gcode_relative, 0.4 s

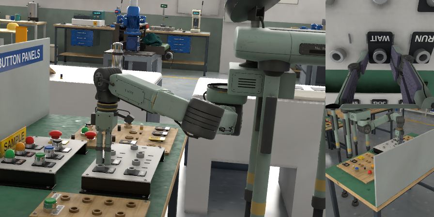R 588 151 55, 0 0 -100, -1 100 0, 43. Base. Camera 253 1642 532, 11 -97 -20, -99 -12 6

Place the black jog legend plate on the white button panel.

G91 G1 X0.0 Y0.0 Z0.0 A0.0 B0.0 C0.0 S54.2
